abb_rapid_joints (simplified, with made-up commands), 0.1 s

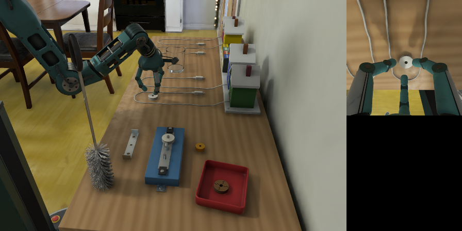R joints -10 15 108 20 -88 154, 485 111 43, 0 0 -100, -74 -67 0, 42, tips 0 -30 152, 26 15 152, -25 15 152. Torso joints 845. Base. Camera 359 -867 584, 17 81 -57, 98 -22 -1
MoveAbsJ [-10.3,14.7,108.0,19.7,-87.6,153.6], v10, fine, tool0;
g_MoveTo 42.5;
Set_thumb [0.0,-29.7,152.1];
Set_index [25.6,14.8,152.1];
Set_middle [-25.5,14.7,152.3];
Set_torso [845.0];
Set_base [0.0,0.0,0.0];

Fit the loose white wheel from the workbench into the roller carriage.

MoveAbsJ [-10.3,13.7,106.6,19.9,-85.0,152.7], v100, fine, tool0;
g_MoveTo 42.6;
Set_thumb [0.0,-28.8,152.1];
Set_index [25.5,15.2,152.0];
Set_middle [-25.6,14.6,152.3];
